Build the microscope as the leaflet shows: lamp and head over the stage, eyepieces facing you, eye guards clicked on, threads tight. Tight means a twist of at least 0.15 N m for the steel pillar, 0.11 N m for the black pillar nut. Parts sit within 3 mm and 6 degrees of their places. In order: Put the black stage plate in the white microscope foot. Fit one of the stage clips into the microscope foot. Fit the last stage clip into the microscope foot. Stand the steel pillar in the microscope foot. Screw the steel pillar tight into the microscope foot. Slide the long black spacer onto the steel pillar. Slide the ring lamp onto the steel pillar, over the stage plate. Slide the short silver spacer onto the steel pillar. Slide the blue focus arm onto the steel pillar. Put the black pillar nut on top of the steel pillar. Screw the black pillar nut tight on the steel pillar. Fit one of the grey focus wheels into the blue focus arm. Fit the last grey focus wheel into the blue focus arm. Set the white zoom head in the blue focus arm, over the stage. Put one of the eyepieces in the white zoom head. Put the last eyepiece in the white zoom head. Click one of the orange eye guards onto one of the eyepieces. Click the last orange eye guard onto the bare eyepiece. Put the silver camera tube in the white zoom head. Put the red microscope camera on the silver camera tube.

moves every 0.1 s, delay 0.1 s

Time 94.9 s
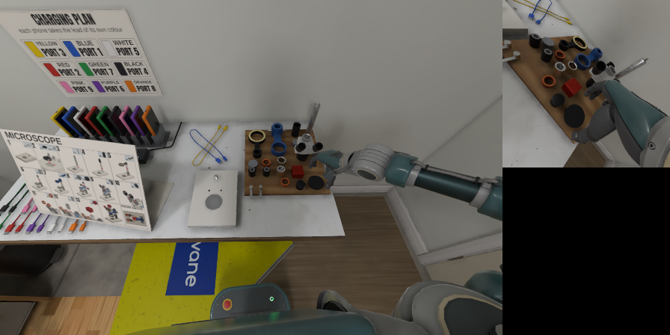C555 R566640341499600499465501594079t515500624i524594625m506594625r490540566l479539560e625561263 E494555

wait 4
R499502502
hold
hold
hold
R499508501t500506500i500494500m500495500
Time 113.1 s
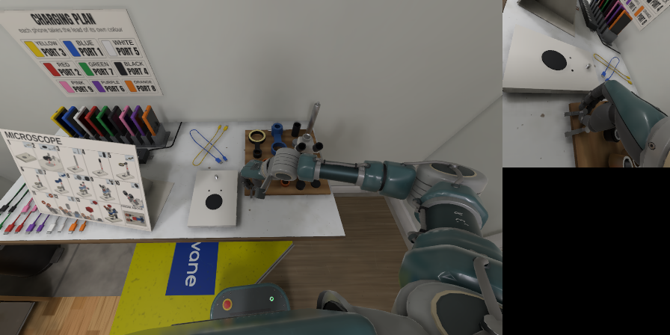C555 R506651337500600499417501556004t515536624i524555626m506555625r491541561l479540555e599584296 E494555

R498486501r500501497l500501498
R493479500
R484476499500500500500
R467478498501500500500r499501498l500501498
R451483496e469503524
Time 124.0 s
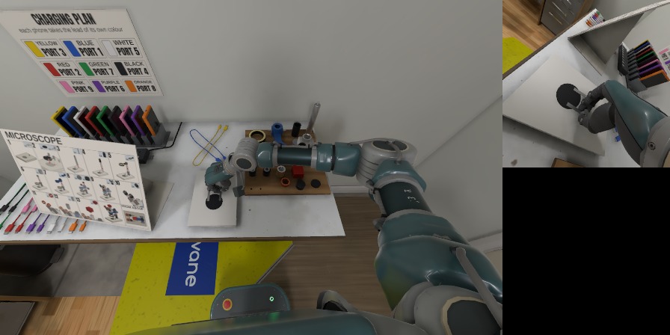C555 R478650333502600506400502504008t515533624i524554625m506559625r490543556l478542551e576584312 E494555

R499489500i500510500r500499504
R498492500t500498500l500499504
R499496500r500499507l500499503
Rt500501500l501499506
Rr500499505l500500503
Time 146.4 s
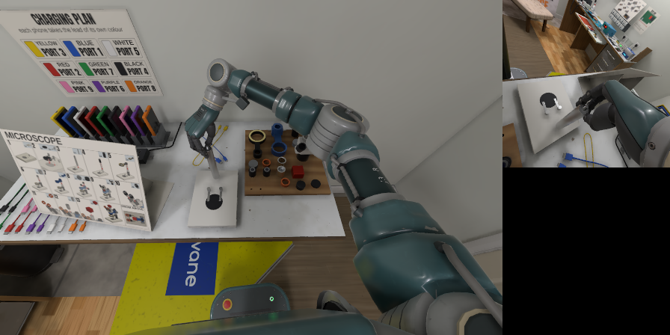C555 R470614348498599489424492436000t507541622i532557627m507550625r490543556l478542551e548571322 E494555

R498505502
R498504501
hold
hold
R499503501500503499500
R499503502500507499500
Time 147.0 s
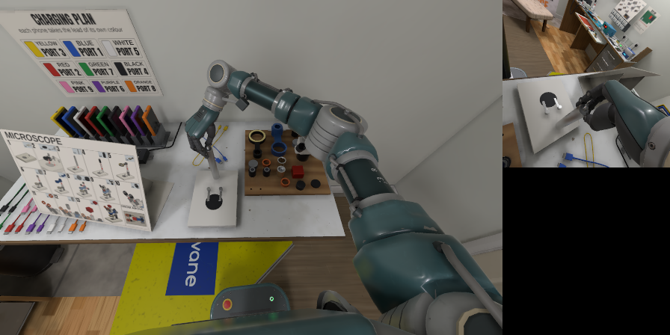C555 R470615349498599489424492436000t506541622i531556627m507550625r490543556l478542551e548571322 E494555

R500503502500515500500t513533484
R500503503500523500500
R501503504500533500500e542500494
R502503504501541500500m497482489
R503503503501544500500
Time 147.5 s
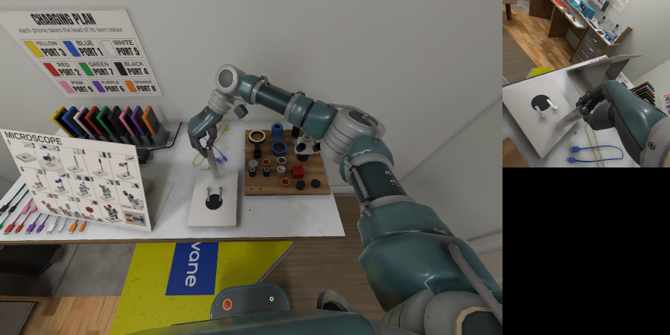C555 R470615350496599490406493466000t507542622i531556627m507551625r490543556l478542551e559572321 E494555

R503503503500543500500m497481489
R503503502500540500500
R503503500500538499500e520498493
R503503500500539499500e510518492
R503503500500542499500t513532483
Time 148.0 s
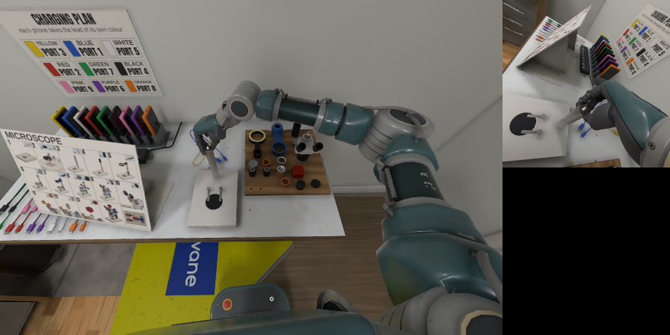C555 R472615350491599496409493540000t506542622i531556627m507551626r490543556l478542551e575569317 E494555

R503503499500544499500
R503503499501545499500
R502503498501546499500
R502503497500546499500e468508507
R501503497499546499500i488479491e462503508
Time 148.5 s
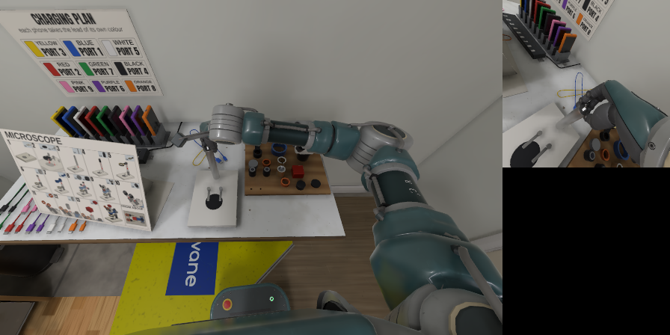C555 R474615350490599505475493596000t506542622i531556627m507551626r490543556l478542551e565578318 E494555

R501502497499546498500
R500503497499546497500e454496507
R498503495499546498500i492477490e455476510
R497503495499546498500e455449512
R497503496498546498500e457437509
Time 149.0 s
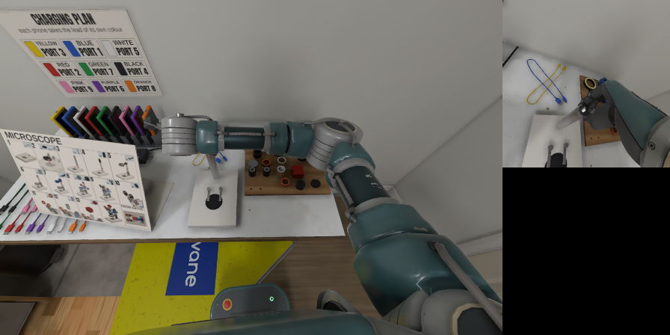C555 R475615348497599510556493583000t507543622i525557627m507551626r490543556l478542551e541569323 E494555

R496502497498543498500e459448501
R495502497498534498500t512531484e468467497
R496502499498523499500
R496501500498512500500e493493499
Re499494500
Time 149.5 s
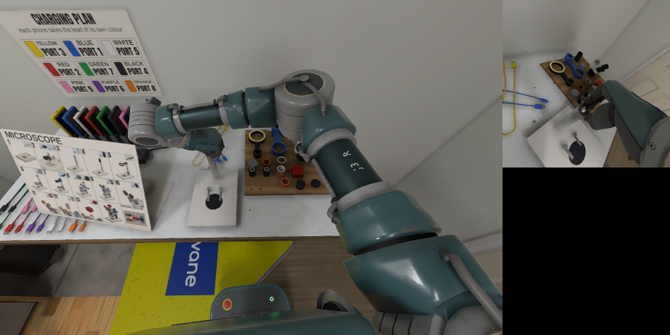C555 R475615346504599509593493536000t507544622i524555627m507551626r490543556l478542551e526553323 E494555

hold
R497502501
R496503501t512529486i495480491m497482489
R495503501t510514494i498493496m499493494r500498502l501498502
R494503501t508492501i499507499m500510499r500498507l501497504
Rt507481503i499513500m500516500r500498506l501498507
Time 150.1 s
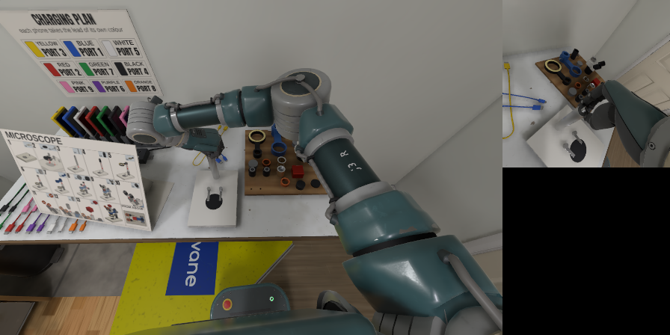C555 R475615346505599509594492534000t508544622i526555627m507552626r490542556l478542551e525553323 E494555

R495502502t508478503i500513499m500514500l500499506
R495501503t510479502i499509499m499509500r500500502
R496501503498499500500t507488500i499503499r500500502l500500502
R498501503495495501500t501499500i499500500r500500502
R500501504493493502500t498504500r500500502
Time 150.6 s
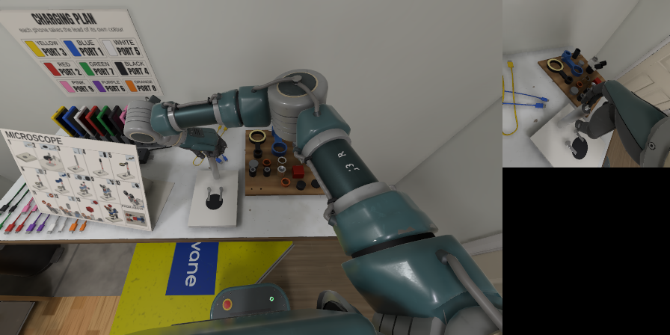C555 R473615347504600507593494536036t518518624i524570625m506569625r490540564l479539559e525553322 E494555

R499501505494493503500t497505500r500500502
R498501504496489502500t498503500e512488502
R498501503498478500500e515478502
R499501502499465500500t500501500e525477503
R499502501499454500500
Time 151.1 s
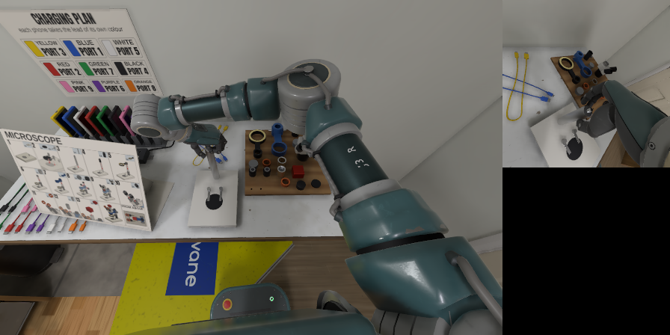C555 R473615348500600500579500562031t515524624i523570625m506569625r490540566l479539560e532547323 E494555

R499502502500448500500
R499502502500446500500
R499501501500446500500
R498501501500445500500e552494495
R498502501499447501500
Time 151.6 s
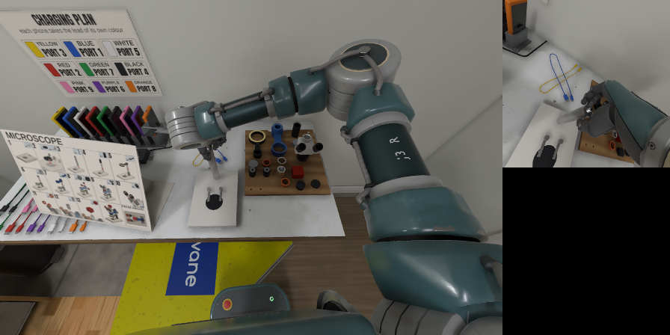C555 R473616348501600499493501600031t515524624i523570625m506569625r490540566l479539560e555543323 E494555

R498501501499451501500e540497492
R498501501500454501500
R498501502500459501500
R499502502499466501500
R498501502499469500500
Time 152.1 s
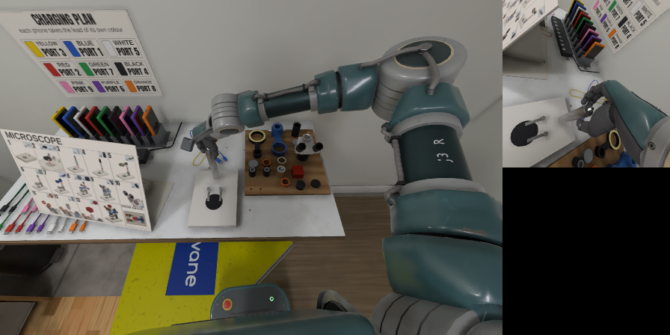C555 R472615348501600500420501559031t515524624i523570625m506569625r490540566l479539560e568541320 E494555

R498501502500469500500
R498501502500469501500e509526500
R498502501500469501500e507541501
R499502501500468500500e502545500
R499502501500460500500e489546501
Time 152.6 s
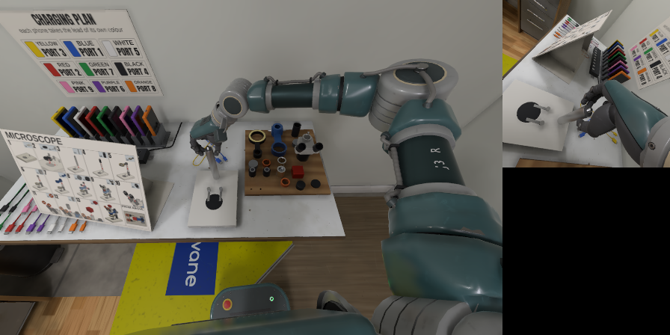C555 R472615348500600500400500506031t515524624i523570625m506569625r490540566l479539560e569556321 E494555

R499502500500452500500
R498503500500448500500
R498502500500447500500
R498502500500455499500
R499501500500468499500e468494503
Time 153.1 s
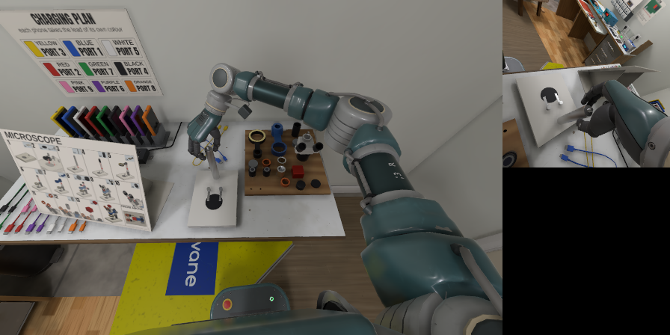C555 R472615347499600499433499426030t515524624i523570625m506570625r490540566l479539560e548566323 E494555

R499501501500483499500
R499502502500494499500
hold
hold
Rt500501500i500499500m500499500
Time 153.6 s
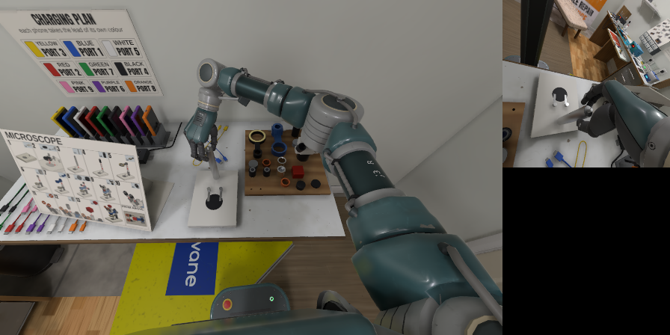C555 R472615347499600499451499413031t515524624i523570625m506570625r490540566l479539560e543565323 E494555

R499502501501500499500t500503500m500498500
Rt501511498i500495499m500494498r500500498l500500498
Rt500503500i500498500m500498500r499500500l501500500
Rt500498500i500501500m500502500
Rm500503501r500500501l500500501
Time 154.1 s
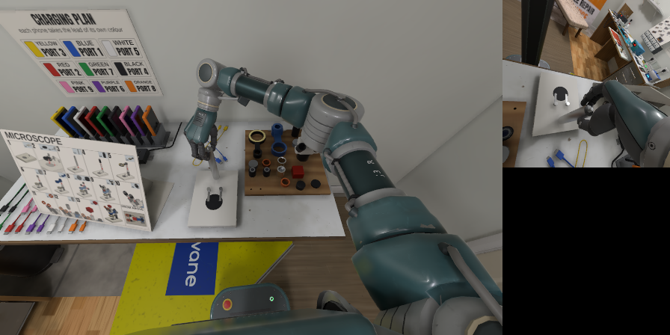C555 R472616348500600500451500413024t515527624i523566625m506566625r490540565l479539559e543565323 E494555

Rt500497500
Rt500499500
hold
Rt500501500
Rt500502500i500499500m500497500
R499501502499503500500t500504500i500496500m500495500
R499501502499507500500t500504500m500495500
R499502501500515500500t500504500i500496500m500495500
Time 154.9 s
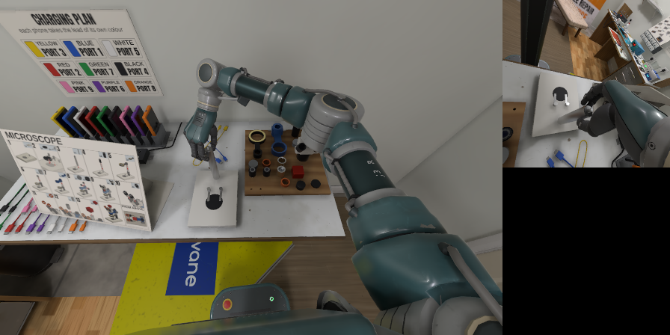C555 R472615348500600499449500414025t515526624i523567625m506566625r490540566l479539560e544565324 E494555

R498502501500525500500t500499500i500496500
R499502502500539500500i500496500e543499497
R499502502500549500500t502508498i500499499m500497498r500500499l500500499
R500501501501550500500t502516496i499496498m500494497r500500497l501500497e549488492
R499501502501547501500t502521494i499492497m499491496e539478493
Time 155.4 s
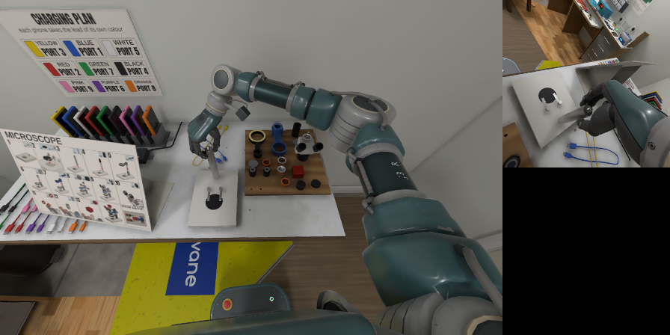C555 R472615348501600500407501464019t514528624i524563625m506561625r490540565l478539559e564563321 E494555

R499501501500543501500t502518495r500500497l501501497
R499501501500539501500t502518495i499491498m499490496r500500497
R499501501500537500500m500491496r500500497l500500498e512484497
R499502500500537500500t503518494i498491497r500500497l500500498
R499502501500538500500m500492497r500500497l500500498
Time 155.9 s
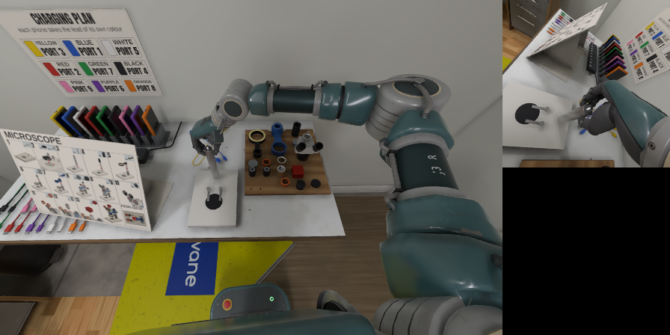C555 R472615348501600500407501538016t514530624i524563625m506560625r490540561l479540555e571552320 E494555

R499502501500538500500
R499502501500542500500r500501498l500501498
R499502501500550500500
R499502501500555499500
R499501501500556499500r499501499l500501499
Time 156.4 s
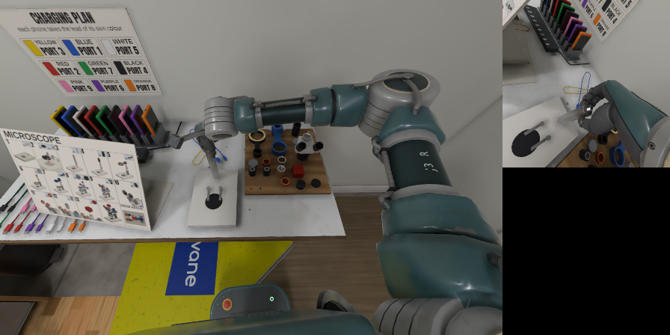C555 R473615348500600499454500589016t514530624i524563625m505560625r490541558l479541552e565553322 E494555

R499501502500557499500
R499502502500557499500e452511502
R499502501500556499500t504519494r500502499e453495500
R499502501499556499500e453476499
R499501501499557499500e457479496
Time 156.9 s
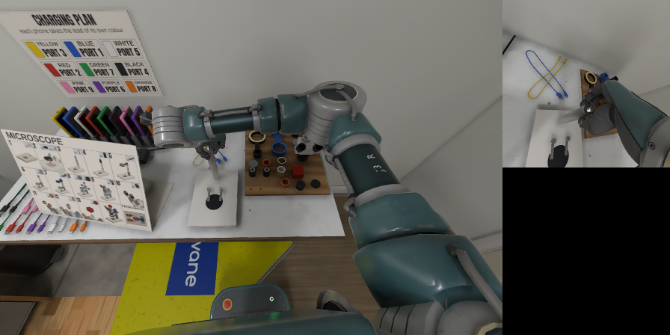C555 R473616348499600500554501584016t513529624i524562625m505559625r490542556l478542551e540559324 E494555

R499501501500557499500
R499501501499549498500e473500494
R499501501499536499500e482493496
R500501501499522499500e492493498
R500501501499510500500
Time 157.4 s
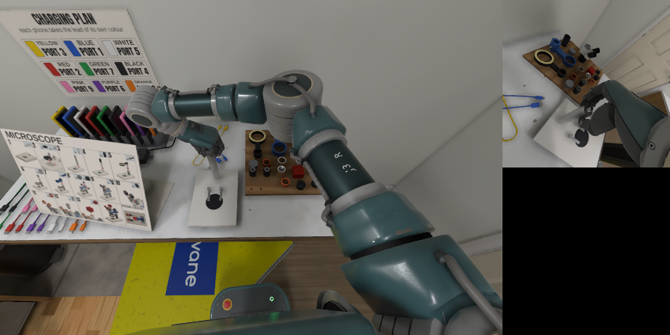C555 R473616348500600500600500506016t513529624i524562625m505560625r490543556l478542551e521553321 E494555

hold
hold
R500501502499498499500t504515496i499494498m500494497
R500501502499493499500t501505499i500498499m500498499
R500501502499484499500t500499500i500501500m500501500
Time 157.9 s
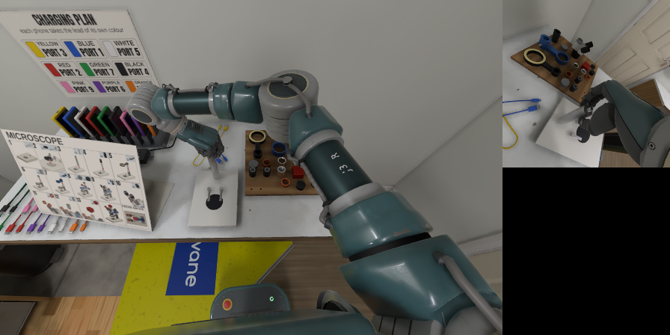C555 R473616348500600500600500502017t513529624i524562625m505559625r490543556l478542551e521553321 E494555

R500501502499475500500t500499500i500501500m500501500e517499505
R500502502499462500500t500499500i500502500m500502500e528503507
R500502501499450499500t500499500i500503500m500502500
R499501501499445499500t500498499m500503500
R499501501499445500500i500501500
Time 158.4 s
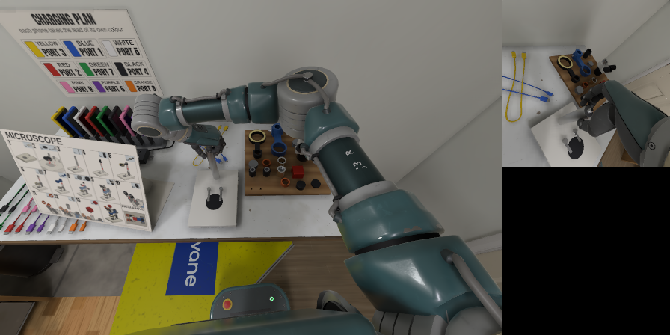C555 R473616348500600499576500565024t513525624i524565625m505562625r490543556l478542551e534551324 E494555

R499502501500445500500
R499502501500444500500t500500501i500501500m500504500r500499502l500499501e551487499
R498502501499444500500t501501501r500500504l500500503
R498502501499445500500i500502501m501503500r500499505l500499503e552492493
R499502501499448500500r500499503l501498506
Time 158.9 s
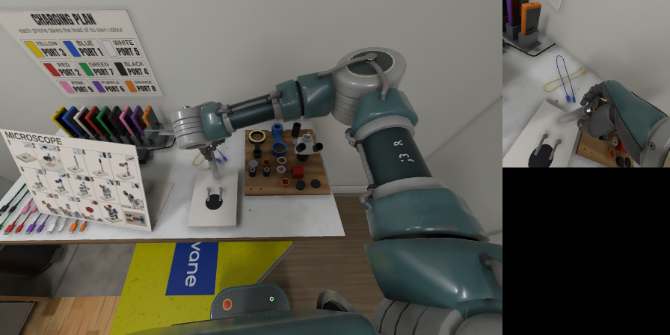C555 R473616348501600499492501600027t513524624i524566625m505567625r490542558l478541552e553546324 E494555

R499501501499451500500t501500500r500497504e538494491
R498501501499456501500t501500500
R498502502499463501500r500499503l500500502
R499502503499468501500r500500502
R499502503499469501500
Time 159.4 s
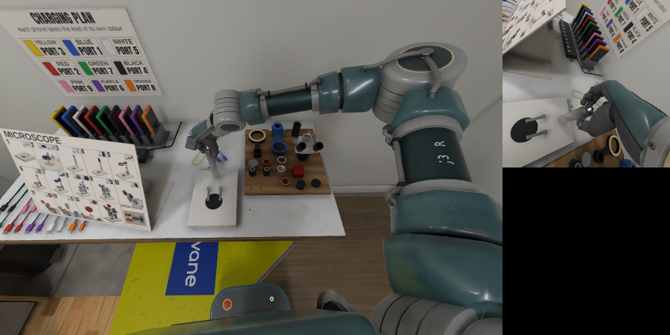C555 R472615348501600500415501553028t515525624i524568626m506568625r490540564l478539559e569543320 E494555

R498501502500469501500r500500501
R497501501500469501500e504529501
R498502501500468500500e502540500
R499503501500463500500e491546501
R499502500499456500500
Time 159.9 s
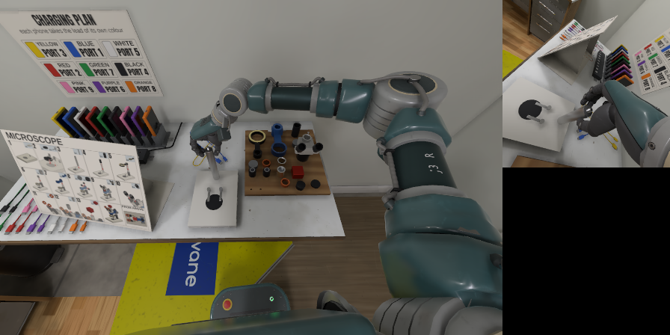C555 R472616348500600500400500497028t515525624i524568626m506568625r490540565l478539559e567561321 E494555

R499501500499451500500
R498501500500447500500
R498502500500451500500
R498502500500463499500
R499501501501477499500
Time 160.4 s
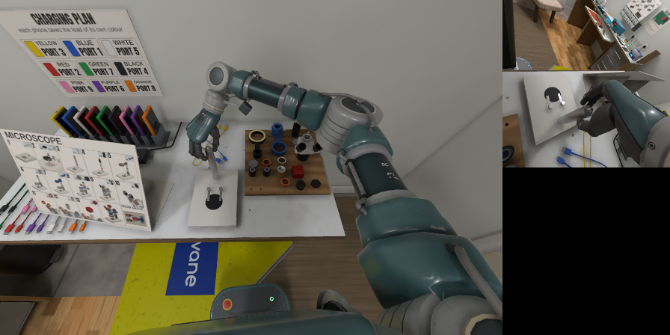C555 R472616347499600499439498421028t515525624i524568626m506568625r490540565l478539559e546566323 E494555

R499501502501489499500
R499502501500497499500e501495500
R499502501
hold
hold
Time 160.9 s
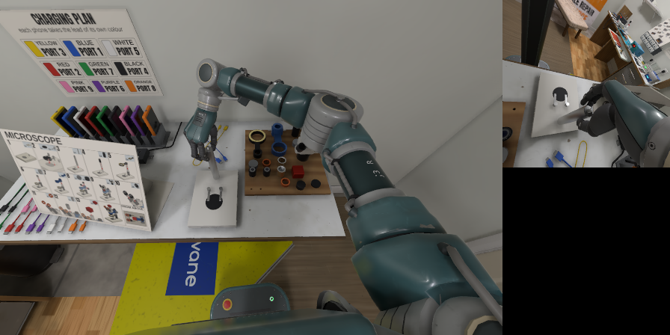C555 R472615347500600499451499413028t515525624i524568626m506568625r490540565l478539559e543565323 E494555

R499502502500503500500t500505500i500494500m500495500
R499502502500507500500
R499502502500516500500t500502500i500494500m500495500
R498502501500526500500t500504499i499498499m500499499
R499502501500539499500t501512497i499495498m500497498r500501498l501500498e544499496
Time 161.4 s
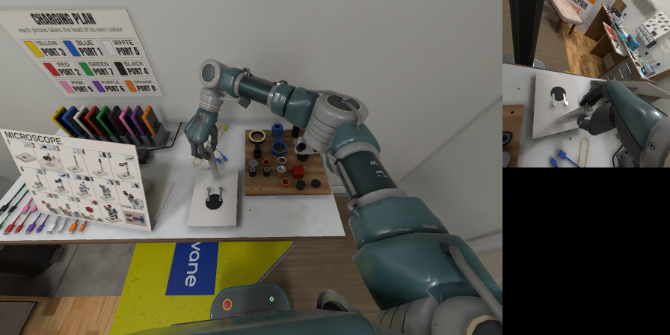C555 R472615348500600499441499420021t515527625i524563626m506563625r490540565l478539559e547565323 E494555

R499501502500549500500t503519494i498492497m500494497r500500497
R499501502501550501500t504519494i498491497m500493497r500500497l501500497e548491492
R499501501501547501500t504519494i498489496m499492497r500500497e539479493
R499501501500543500500r500500497l501500498
R499501501500540500500i498489497m500494498r500500497l500500498
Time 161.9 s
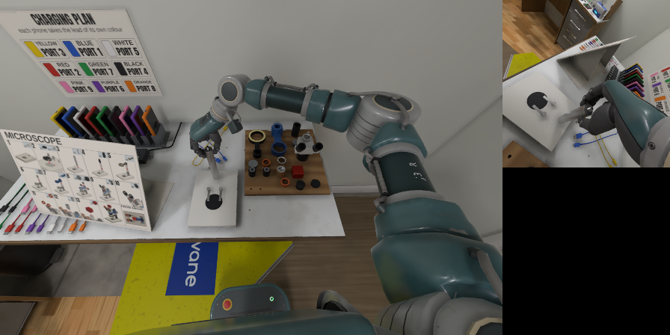C555 R472616348501600500401501489017t514530624i524563625m506561624r490540562l479539556e567561321 E494555

R499501501500538501500r500500497l500500498
R499501501500537501500
R499502501499538500500r500501498l500501498
R499501501499539500500
R499501502500543500500
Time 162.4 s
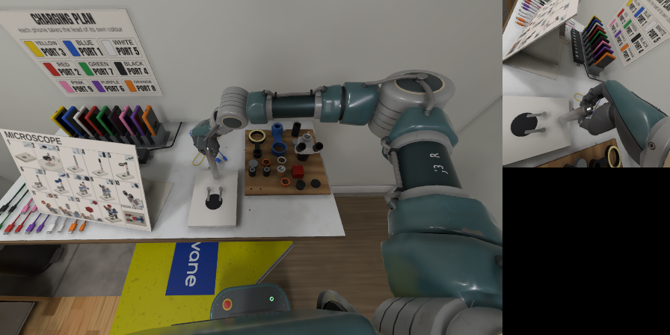C555 R472616348500600499422501563017t514530624i524563626m506561624r490540558l479540553e570553320 E494555

R499502502500550499500m499493497r499501499l500501499
R499502502500555499500e465515507
R499501502500557499500
R499502502500557499500m500494498r500502499l500501499e454511505
R499501501500557498500e452505503
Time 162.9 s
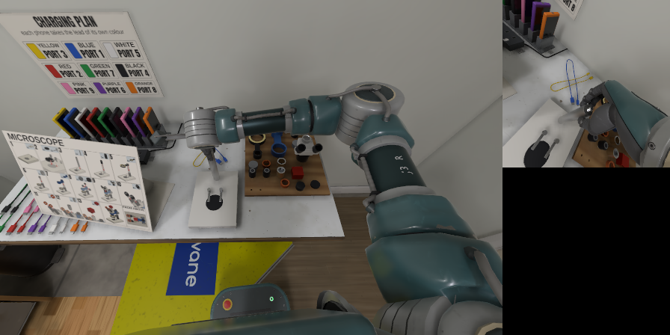C555 R473618348499600499496501600017t514530624i523562625m505560624r490541557l478541552e555560323 E494555

R500501501500557498500e452493500
R500502501500556498500e454476499
R500502501500556499500
R500501501499557499500e464493495
R500501501498549499500e471489495
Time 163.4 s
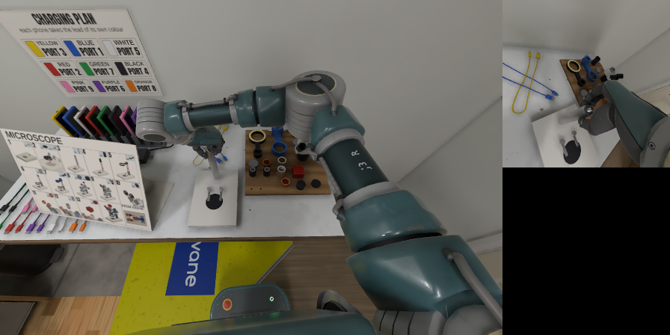C555 R473616348499600501584500554017t513530624i523562625m506560624r490543556l478542551e531556324 E494555

R499501501499535499500t506520494e482492496
R500501501499521499500
hold
hold
R500501501499500500500t505519494i499491497m500495497
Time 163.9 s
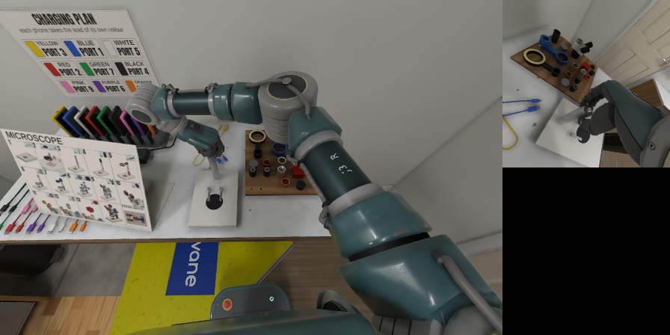C555 R473616348500600500600500501017t514529624i523562625m506560624r490543556l478542551e521554321 E494555

R500501501499498500500t503509498i499496499m500498499
R500501502499493500500t499500500i499500500m500500501
R500501502499484499500t500499500i500501500m500501500
R500502501499475499500t500499500i500502500m500502500e517497505
R500502501499462500500t500499500i500503500m500502500e527501507
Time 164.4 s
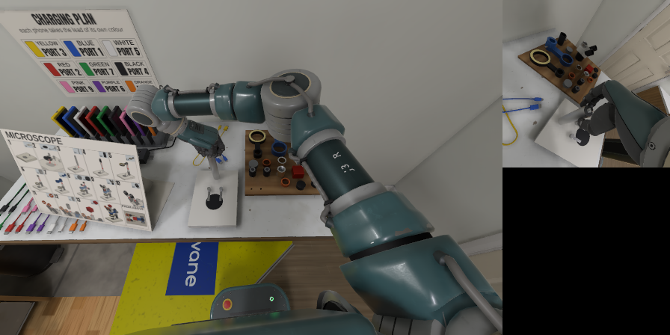C555 R473616348500600500598500518021t514526625i523563626m506561625r490543556l478542551e524553322 E494555

R499502501499451500500t499498499i500504500m500504500
R499502501499445499500t499498499
R499501501499444499500
R499502501499445500500i500502500m500502500r500499501l500499501
R498502501499445500500t501501501r500500503l500500503e551486499
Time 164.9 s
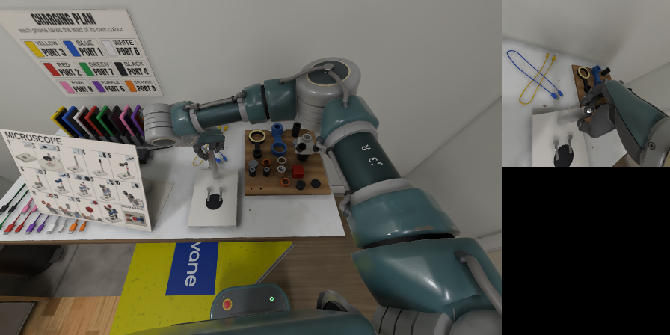C555 R473616348501600499543500590028t513524624i523567626m506565625r490543556l478542551e544548324 E494555

R498502501499445500500m501502501r500499504l500499504
R498501501499445501500r500498507l501498506e552492493
R499501501499448501500t501501500l501498504
R498501501499451501500m500501500r500499505l500500502
R498502502499457501500r500500502l500500502e526495493
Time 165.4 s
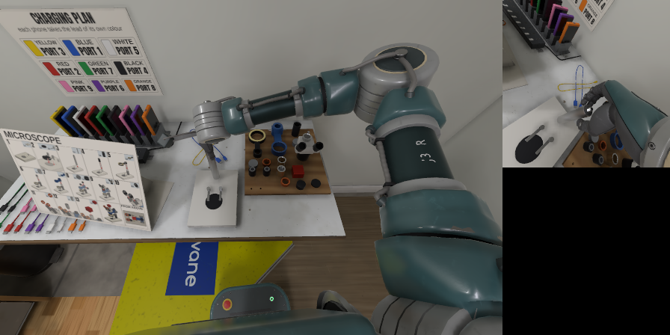C555 R472615348501600499446501584028t515525625i523568626m507568625r490540564l478540558e565544321 E494555

R499502502499464501500r500500502
R498501502500468501500
R498502502500469501500l501499501
R498502503499469500500
R498501502499468500500e506530500
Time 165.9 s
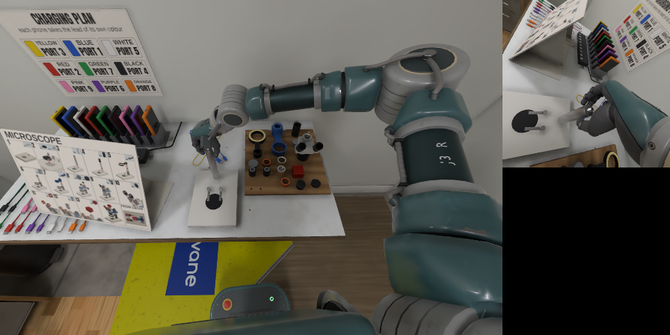C555 R472616348501600500406501533028t515525625i523568626m506568625r490540566l479539560e569546320 E494555

R498501501500467501500e503542500
R499502501500463500500e494547500
R499502500500457500500
R499503500499451500500
R498502500500447500500
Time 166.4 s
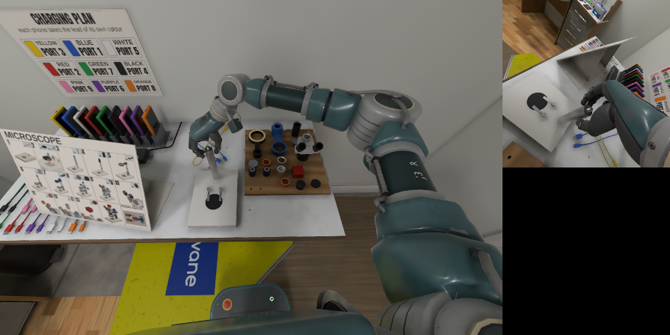C555 R472616348500600500404500472028t515525625i523568626m506568625r490540566l479539560e564563321 E494555

R498502500500451500500
R498501500500463499500
R499501501500477499500
R499501502500490499500e491494501
R499502502500497499500
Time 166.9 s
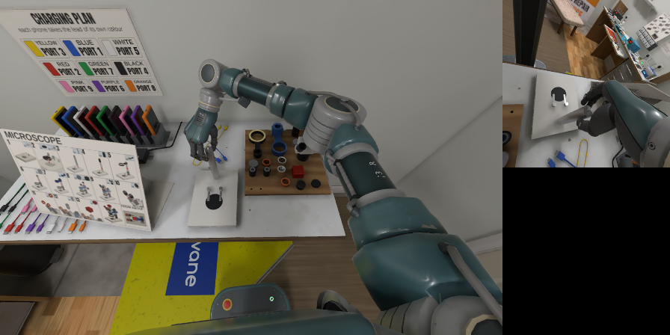C555 R472615347499600499450499413029t515525625i523568626m506568625r490540566l479539560e543565323 E494555

hold
R499502501
R499502501501502500500t500506500i500495500m500495500
R499501501501504500500
R499501501500510500500t500503500i500494500m500495500
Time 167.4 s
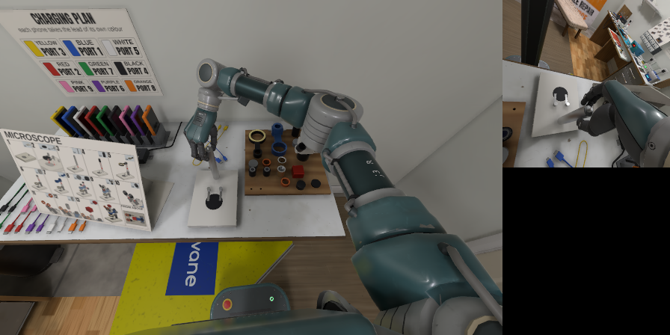C555 R472616348500600500449500414024t515527625i523566626m506566625r490540566l479539560e544565323 E494555

R498502501500519500500t500503499i500499500m500499500
R499502501500531499500t501510497i500497498m500497498r500500498l500501498
R499502502500544500500t502518494i499494497m500494497r500500497l501500497e548497495
R499502502500550500500t504520494i499491497m500493497r500500497l501500497
R499501501500548501500r500500497l501500497e542487493
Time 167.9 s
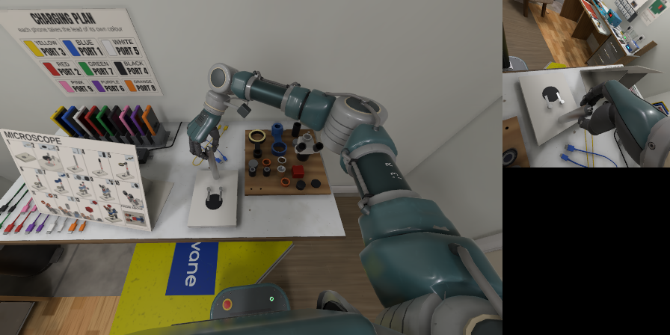C555 R472616348501600500411501454017t514531624i524564625m506562624r490540564l479539558e562564322 E494555

R499501501500544501500i498490497m499493497r500500497e533477494
R499501501501541500500t504517495m499494498r500500497l500500498
R499501501500539500500r500500497l500500498
R499501501500537501500t504519494l500500498
R499501501500537500500r500501497l500501498
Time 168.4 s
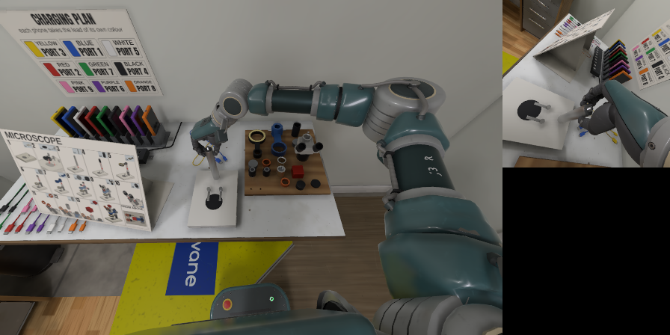C555 R472616348501600500405501530017t514530624i523563625m506561624r490540560l479539554e571553320 E494555

R499502501500539500500m500494497l500501498
R498501501500540500500
R498501502500545500500r499501499l500501499
R499501502500552500500
R499501502501556500500e464519507
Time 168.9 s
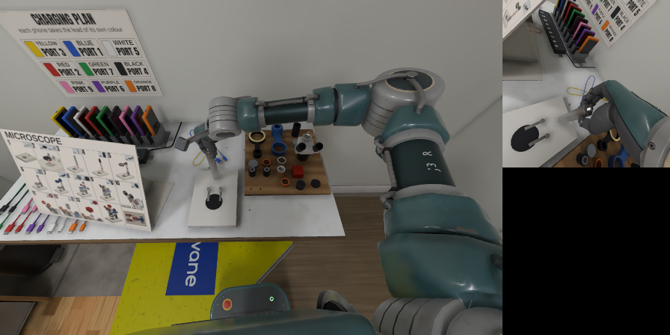C555 R472616348500600499452501588017t514530624i523563625m506561624r490541557l478541552e563554322 E494555

R499501502501557499500r500501499l500501499
R499501502500557499500
R499501502500557499500e453505501
R500502502499556499500e452484500
R500502502499556498500e453471498
